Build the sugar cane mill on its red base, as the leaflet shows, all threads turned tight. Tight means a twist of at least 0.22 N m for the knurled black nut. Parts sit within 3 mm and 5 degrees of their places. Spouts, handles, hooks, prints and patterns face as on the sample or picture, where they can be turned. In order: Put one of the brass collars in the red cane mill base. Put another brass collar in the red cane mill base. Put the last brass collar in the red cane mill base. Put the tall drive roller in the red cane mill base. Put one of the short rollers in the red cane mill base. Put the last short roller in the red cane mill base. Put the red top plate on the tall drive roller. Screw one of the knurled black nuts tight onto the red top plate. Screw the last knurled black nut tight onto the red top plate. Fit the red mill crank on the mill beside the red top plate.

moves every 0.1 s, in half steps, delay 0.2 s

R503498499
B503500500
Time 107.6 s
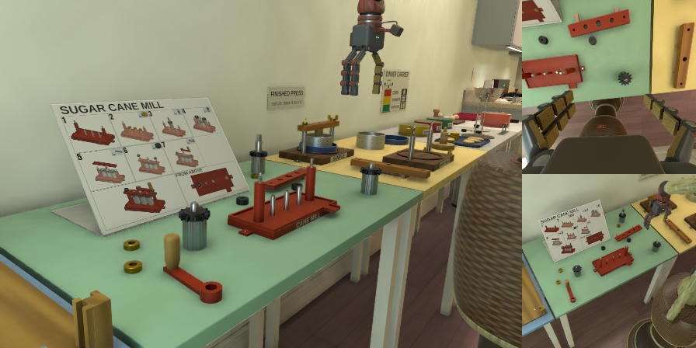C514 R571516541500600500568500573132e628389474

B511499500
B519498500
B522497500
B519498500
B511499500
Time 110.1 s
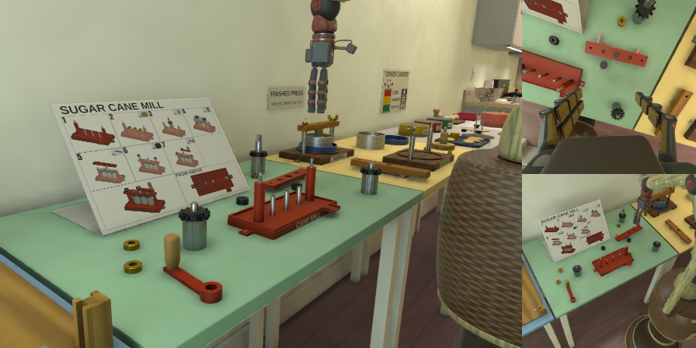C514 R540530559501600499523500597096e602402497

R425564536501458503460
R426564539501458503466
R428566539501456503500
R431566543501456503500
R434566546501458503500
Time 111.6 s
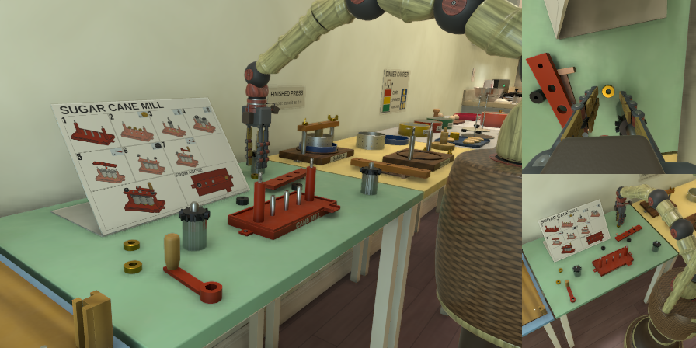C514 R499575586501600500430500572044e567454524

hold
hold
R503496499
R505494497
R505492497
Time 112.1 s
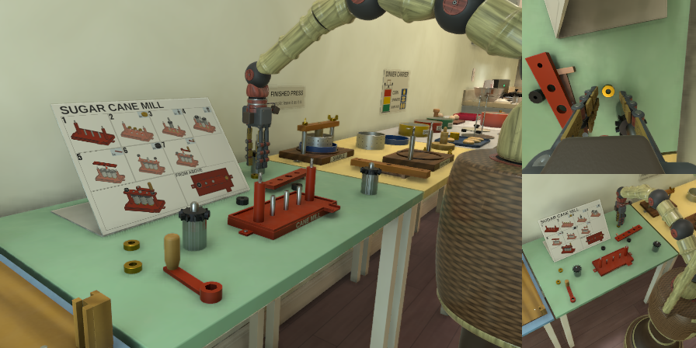C514 R498575586500600500431500572044e567454524

hold
hold
hold
R504496499
hold
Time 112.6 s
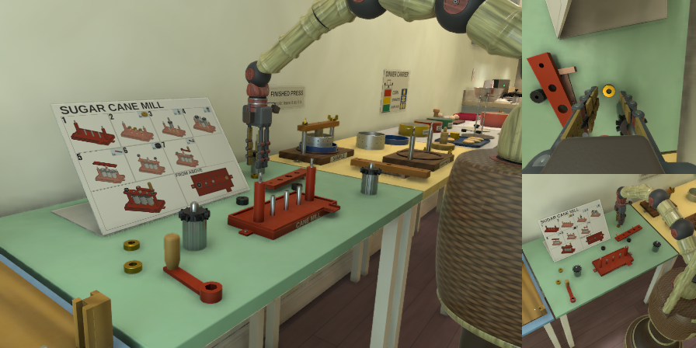C514 R499575586500600500431500572044e567453524

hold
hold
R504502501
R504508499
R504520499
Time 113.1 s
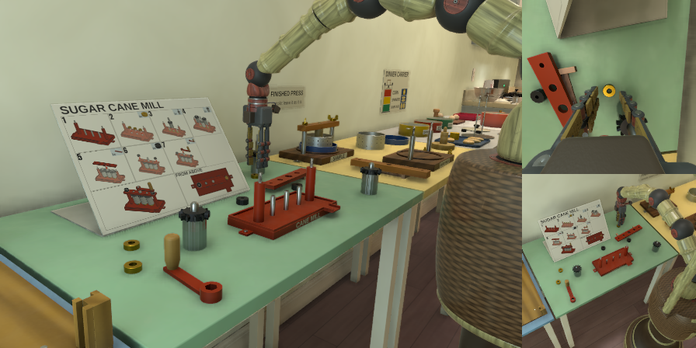C514 R499575586500600500431500572044e567453524

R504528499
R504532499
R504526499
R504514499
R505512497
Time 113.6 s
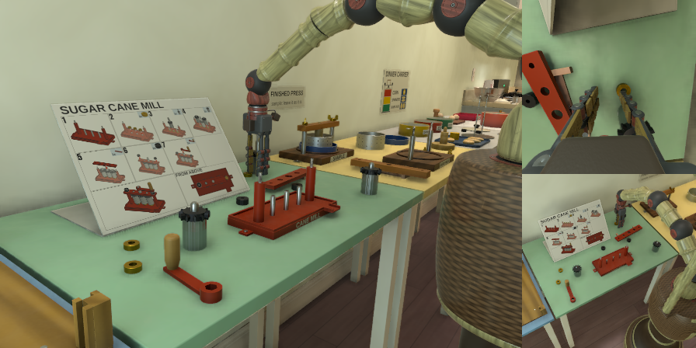C514 R499582587500600500431500572044e566458525

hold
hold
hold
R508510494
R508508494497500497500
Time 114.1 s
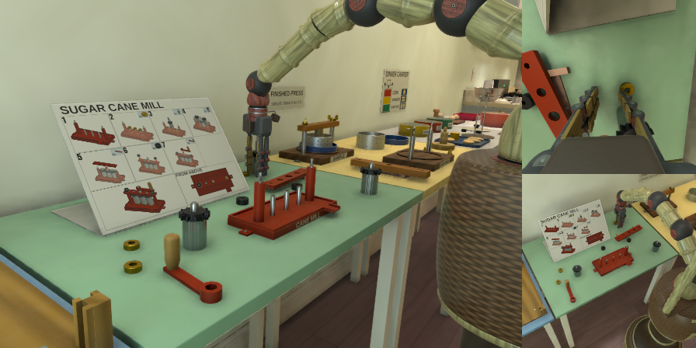C514 R498582587499600501431499572044e566458525

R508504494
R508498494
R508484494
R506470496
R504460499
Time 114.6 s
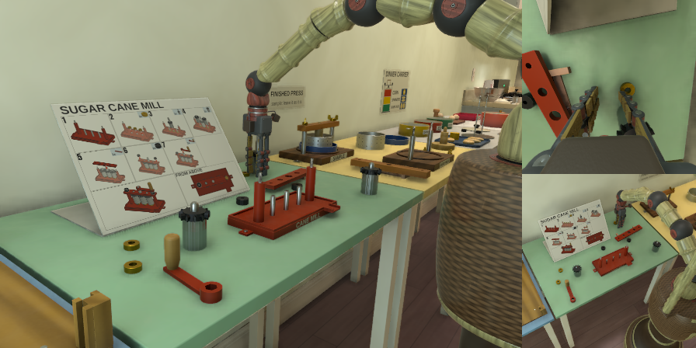C514 R499581586500600500431500572044e566457525

R504464499
R504476499
R502486501
hold
hold
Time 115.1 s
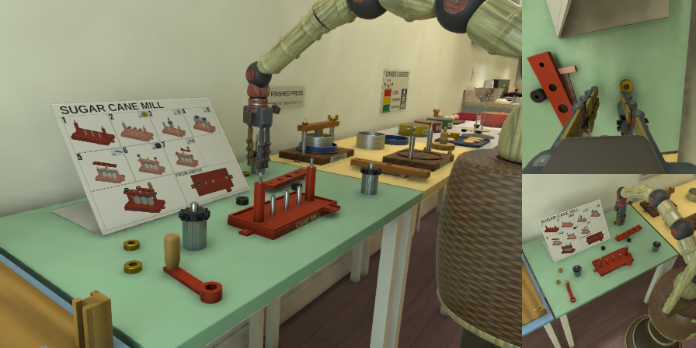C514 R499575586501600500431501572044e567453524

hold
hold
hold
R503486499
R498474499500506500500
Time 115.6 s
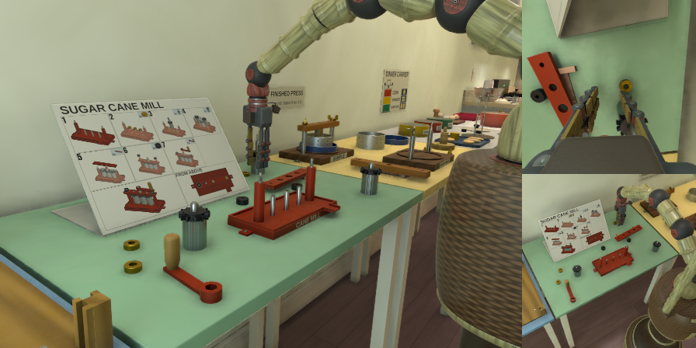C514 R499575586501600500431501572044e567453524

R479466506500526500500
R460472514500546500500
R461500523500550500500
R474528527500544500500
R491532520499528502500
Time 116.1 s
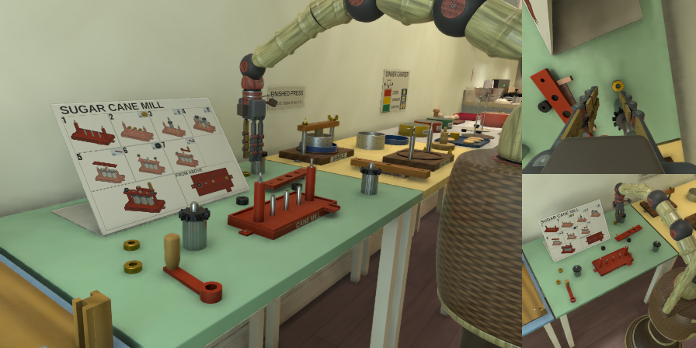C514 R492570589501600500452501588044e565459525

R501516509501512503500
R504500499
R506496496
R503496497500500500500
R502498501
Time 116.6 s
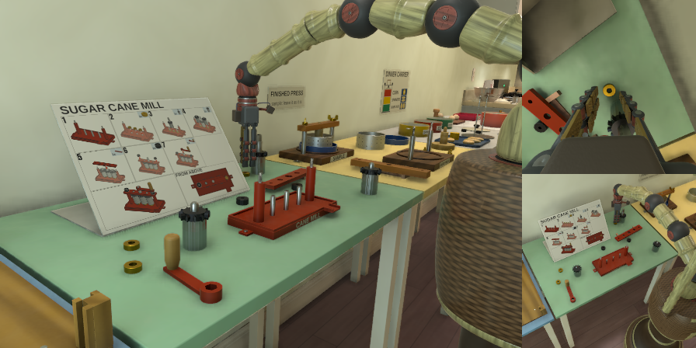C514 R491575592500600500464500593044e563465526

hold
hold
hold
hold
hold
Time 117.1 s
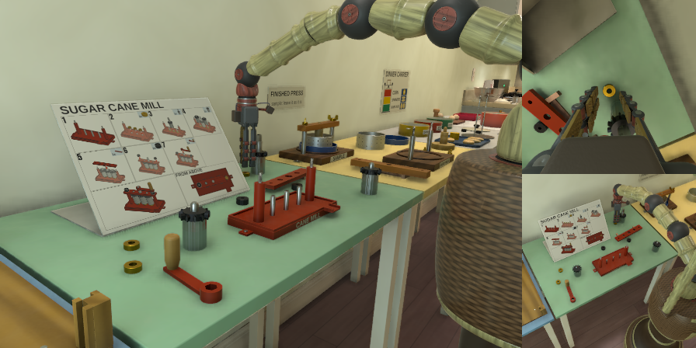C514 R490575592501600500464500593044e563465526

hold
R504502499
R504508499
R503520499
R503526499
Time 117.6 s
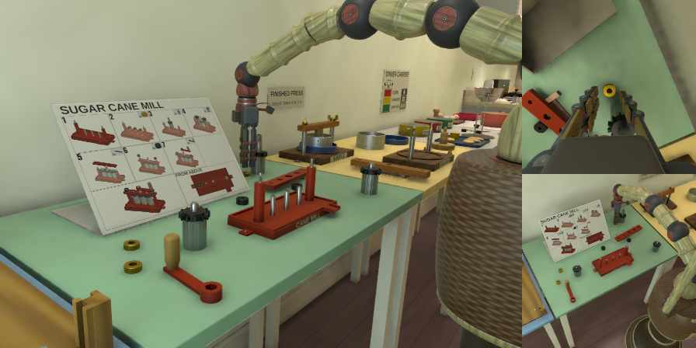C514 R490576592501600500464501593044e563466526

R503530499
R503522499
R504514499
R504506499
hold
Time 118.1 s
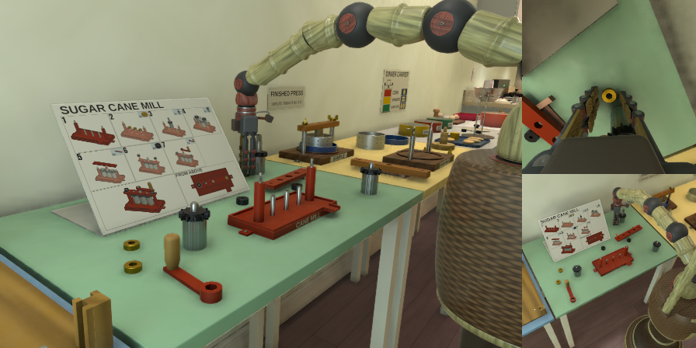C514 R490583592501600500464501593044e562471527

hold
hold
R505496497500500500475
hold
hold
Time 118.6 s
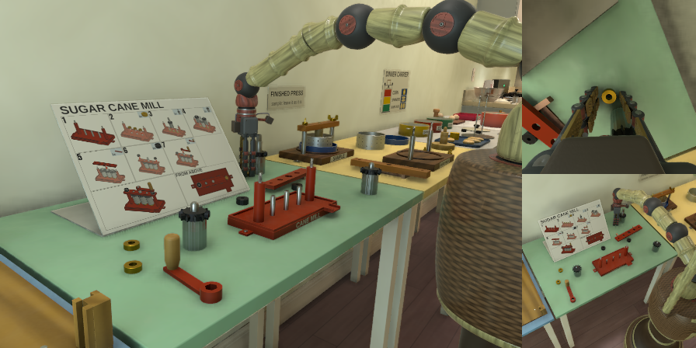C514 R490584592501600500464501593044e562471527

hold
hold
hold
hold
hold
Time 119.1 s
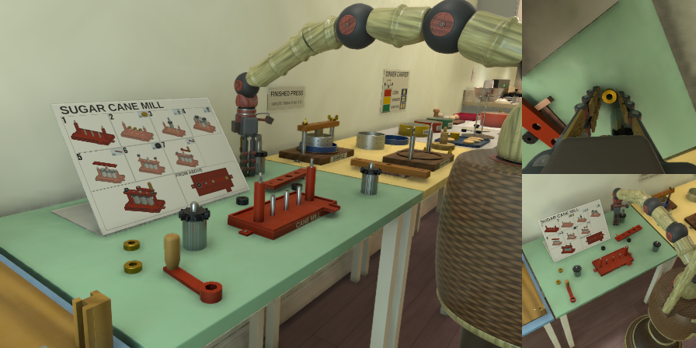C514 R490584592501600500464501593030e562471527

hold
hold
hold
hold
R504490499
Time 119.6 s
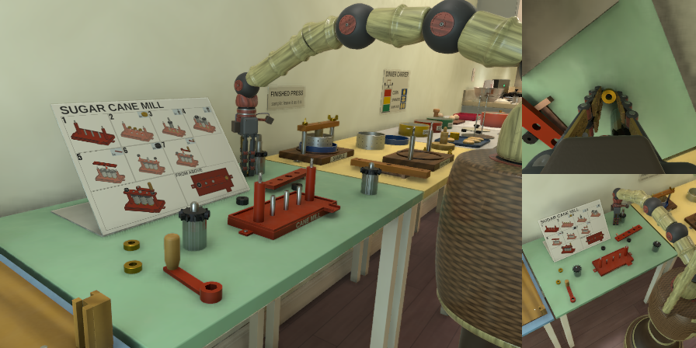C514 R490584592501600500464501593029e562471527

R505482497
R508466484499498502500
R513452462499496502500
R518442439500494500500
R524444420501492498500
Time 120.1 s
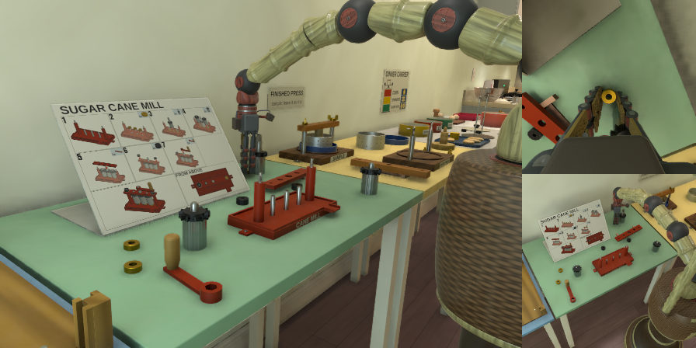C514 R491577587500600500462500593028e564463525

R528452408500492500500
R528460402498492499500
R531466401496492499500
R531472401499492497500
R531474401499492497500
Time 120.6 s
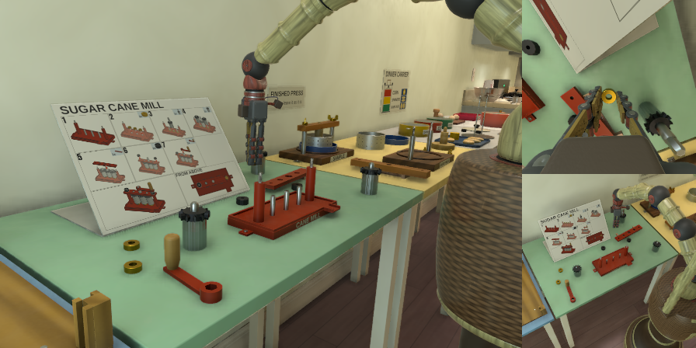C514 R498566562500600500455500589028e568438511

R531476399498492499500
R533478399498492499500
R533482399498492499500
R533482399498492499500
R533486399498492499500
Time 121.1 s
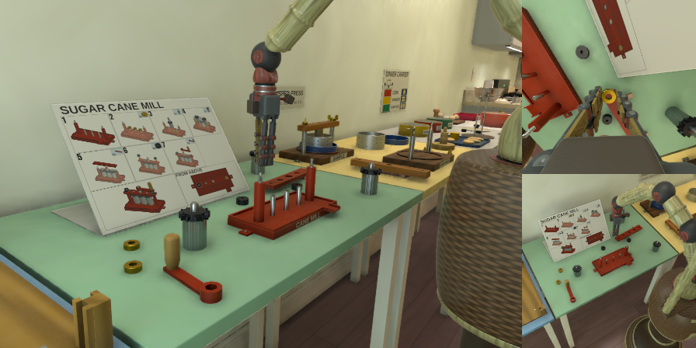C514 R505562538500600501450499586028e574423496

R536488398498490499500
R536490398498490499500
R535494400498490499500
R535498402498490499500
R531504411498492499500
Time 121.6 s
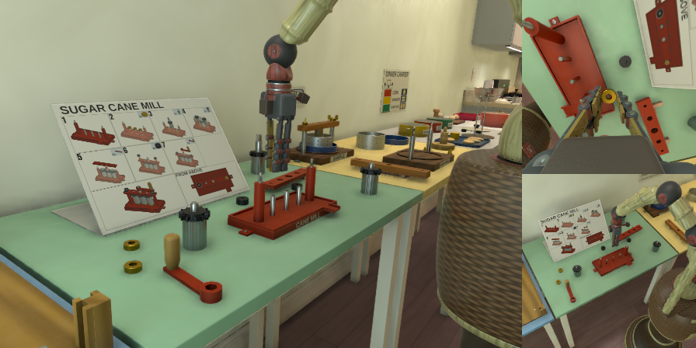C514 R513560511500600501442499582028e580413482

R526510428498492499500
R518512453498494499500
R509512478498496499500
R504504495
hold
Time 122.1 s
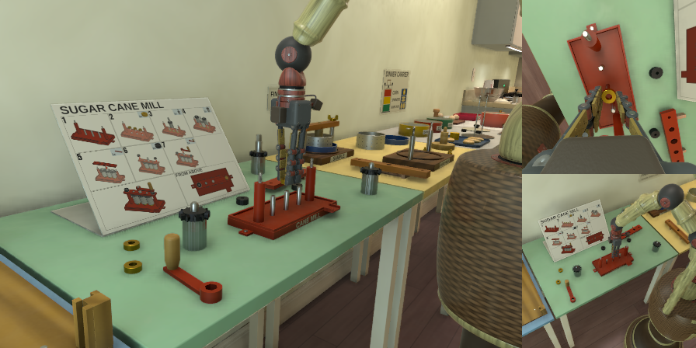C514 R519563494500600500437500578028e581411474

hold
hold
R503496499
hold
hold
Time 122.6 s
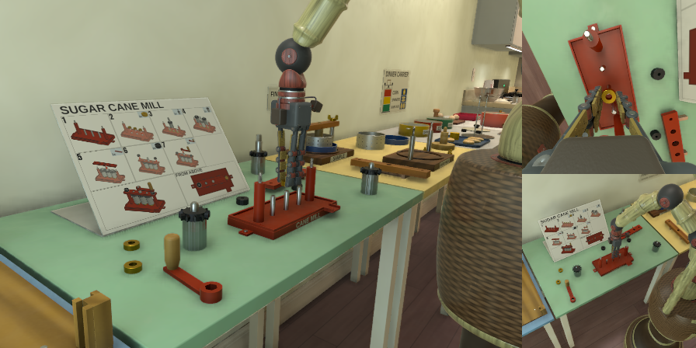C514 R519563494500600500437500578028e581411475

hold
hold
hold
hold
R504500499
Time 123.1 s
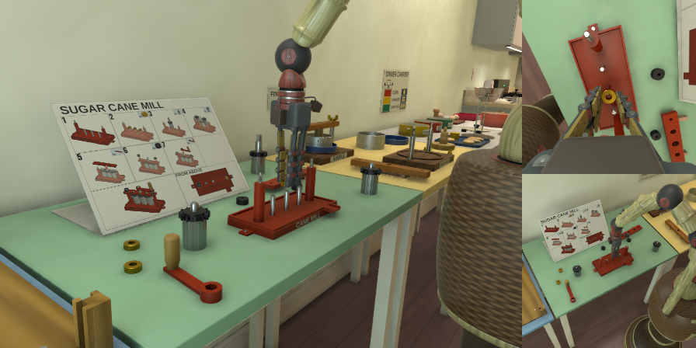C514 R519563494500600500437500578028e581411475

R504502499
R504506499
R502506501
R502508501
R502506501
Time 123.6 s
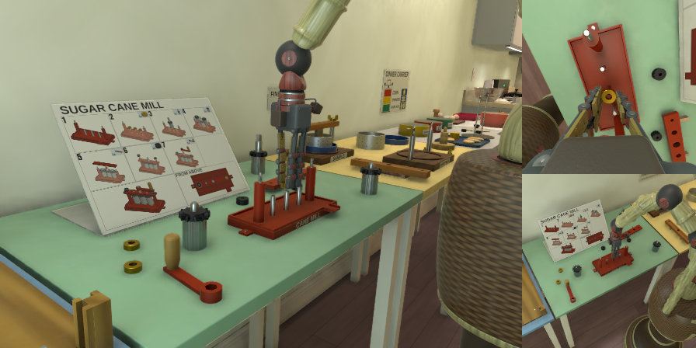C514 R519565494501600500437500578028e580412475

R504508499
R504506499
R503508499
R502506501
R504508501
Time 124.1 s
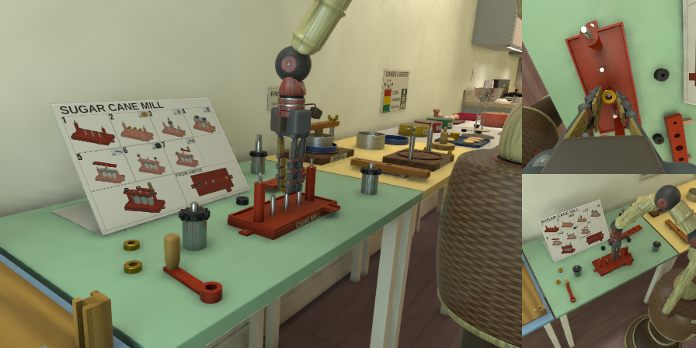C514 R519568494500600500437500578028e578414475

R504506501
R504508499
R503508499
R503508499
R502506501
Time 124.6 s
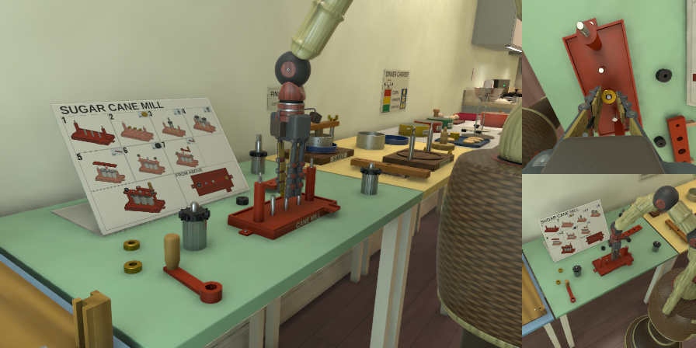C514 R519571494501600500437500578028e577415476

R502506501
R504506501
R504506501
R504508499
R503508499
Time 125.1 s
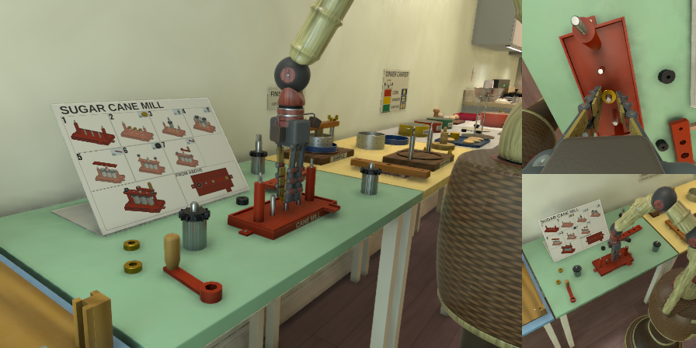C514 R519574494500600500437500578028e575417476

R503508499
R502506501
R502508501
R502508501
R504506499
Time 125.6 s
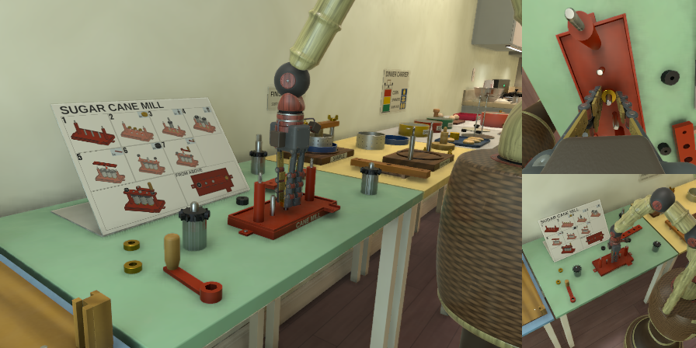C514 R519577494501600500437500578028e573419477

R504506499
R504506499
R502504501
R502502501
hold
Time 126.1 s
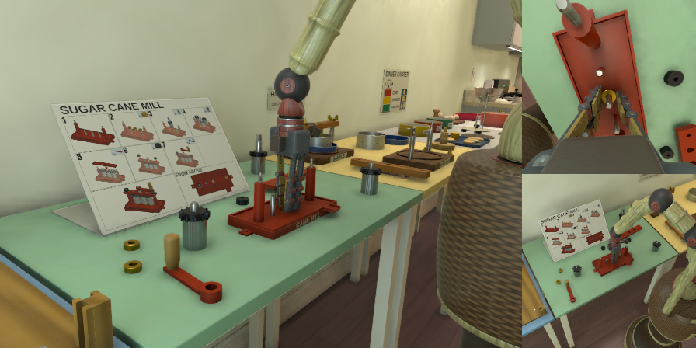C514 R519579494501600500437500578028e572420477

hold
R502496501
hold
hold
hold
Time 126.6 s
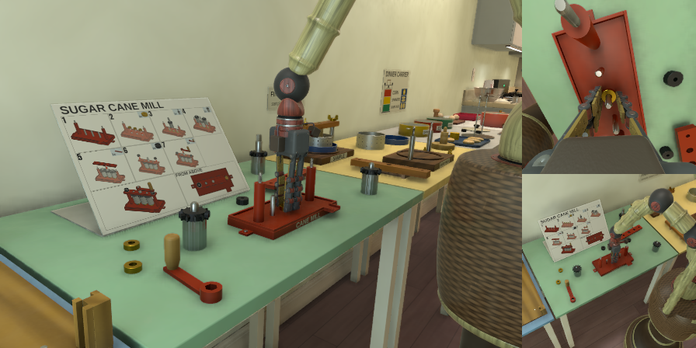C514 R519579494501600500437501578028e572421477

R503498499500500500516
hold
hold
hold
hold
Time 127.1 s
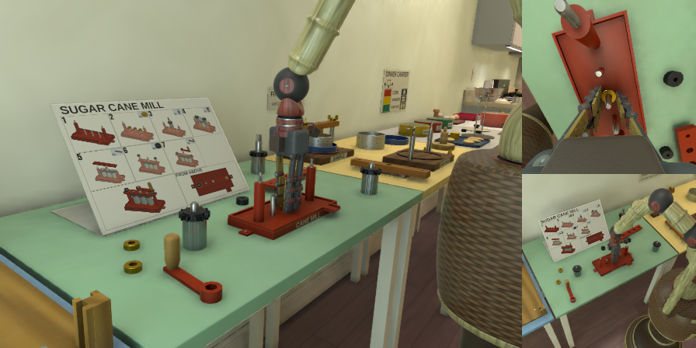C514 R519579494501600500437500578029e572421477

R504496501
hold
hold
R503494499
R503488499
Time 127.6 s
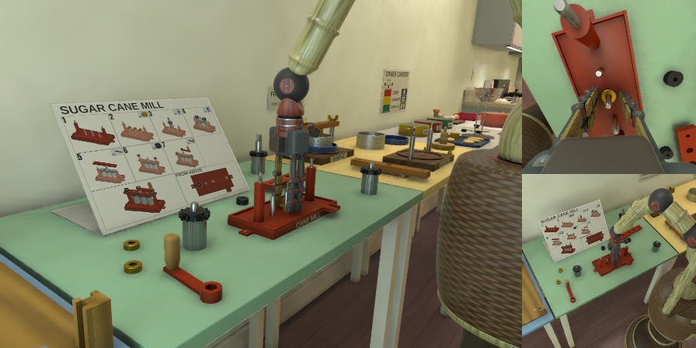C514 R519579494501600500437501578045e572420477

R503472499
R504444499
R499416496
R494400485
R487400470500502500500
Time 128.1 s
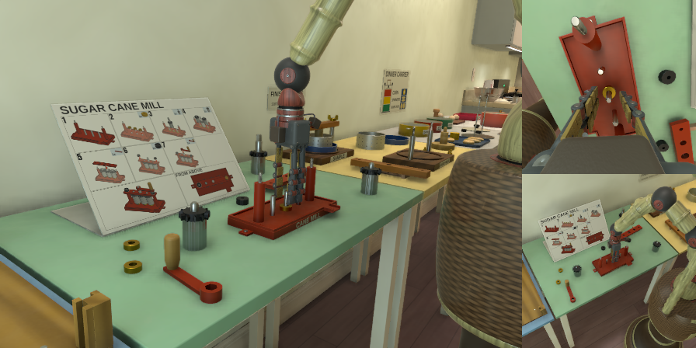C514 R518566493500600500437500578045e578414475

R475408454
R463420439500502500500
R454434428500504500500
R449452420498504499500
R443466416498504499500
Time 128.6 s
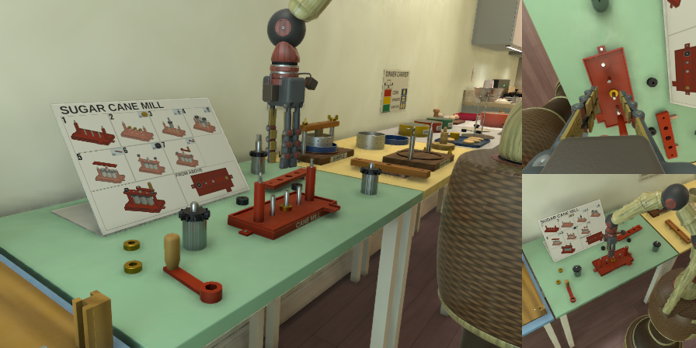C514 R510546481500600501439499579045e586404466

R439478417498504499500
R435486417500504500500
R432496419499504502500
R431504421497504501500
R431508422497504501500
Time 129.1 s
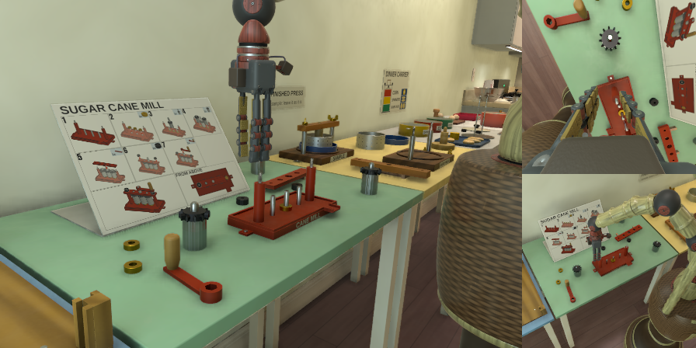C514 R493542459501600501442500581045e577409456

R428512426499504502500
R427518427499504502500
R424524431499504502500
R425528433497504501500
R424532437497504501500
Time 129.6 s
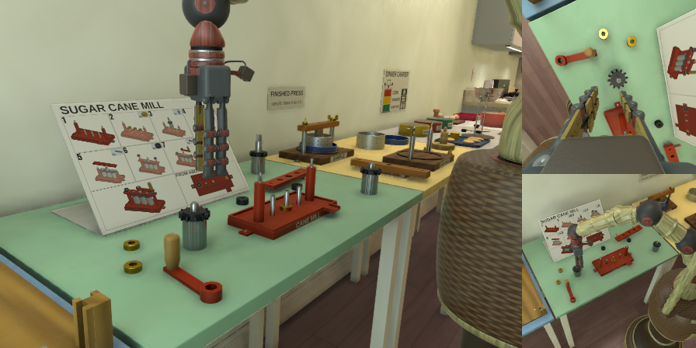C514 R472547439501600501445500584045e562422447

R425536439499504504500
R427542440499504504500
R434552445499504504500
R447568457499504502500
R463574471499504502500
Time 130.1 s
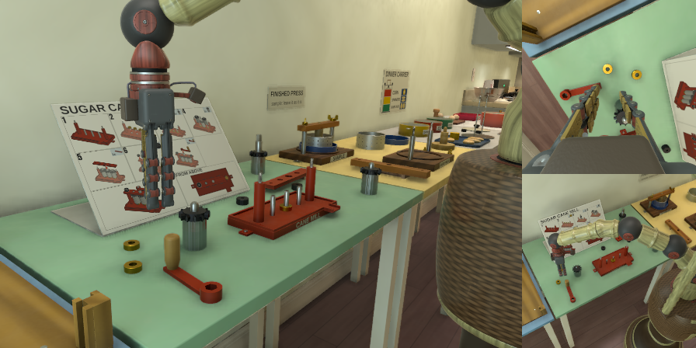C514 R450560422501600500449500586045e547444438

R485570489
R498554499
R505532504
R505512504
hold
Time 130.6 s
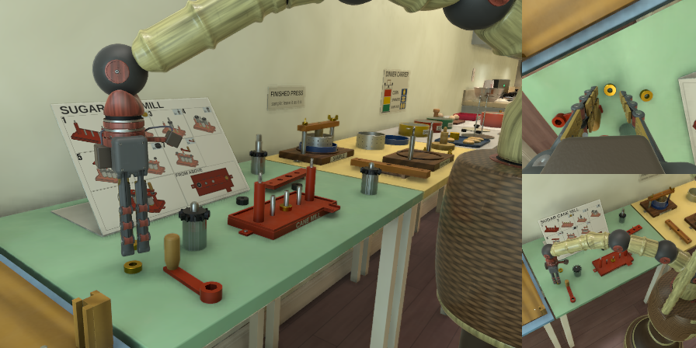C514 R447575419501600500450500587045e541459436

hold
hold
hold
hold
hold
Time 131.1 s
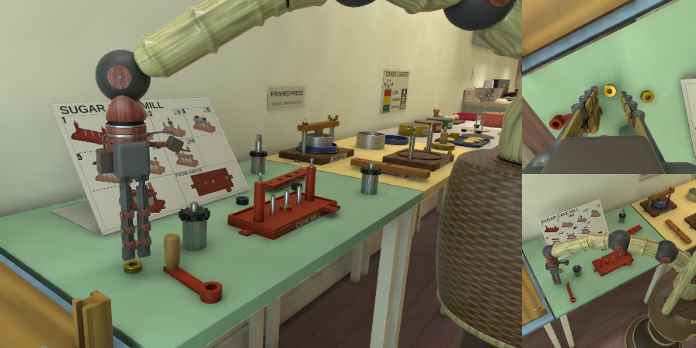C514 R447575419501600500450500587045e541459436

R506494502
hold
R504496501
hold
hold
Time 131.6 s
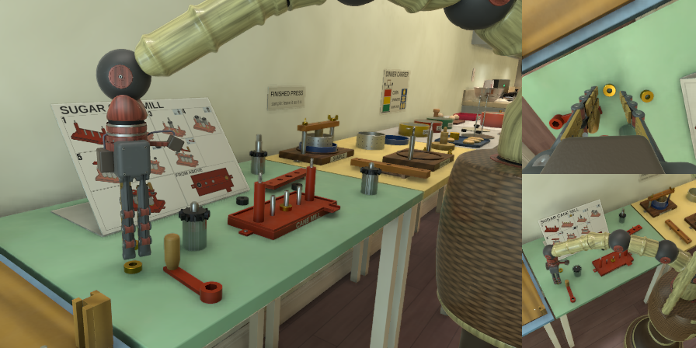C514 R447575419501600500450500587045e541459436

hold
hold
hold
R504500501
R504508501
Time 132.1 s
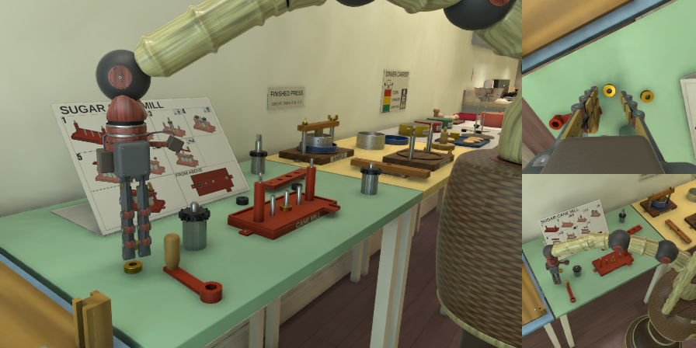C514 R447575419501600500450500587045e541459436

R504518501
R502526501
R502526501
R504524501
R504514499
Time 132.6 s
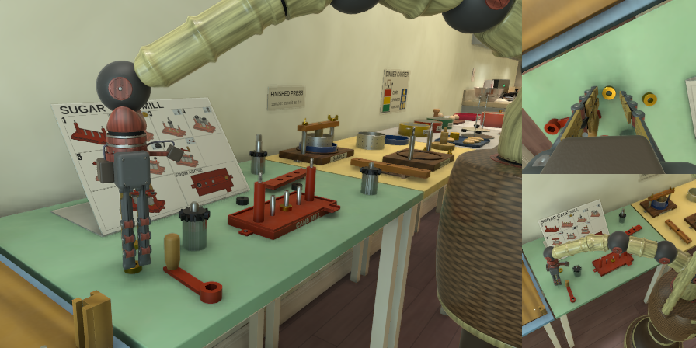C514 R446582420501600500450500587045e540463436

R504504499
hold
hold
R504496501500500500475
hold
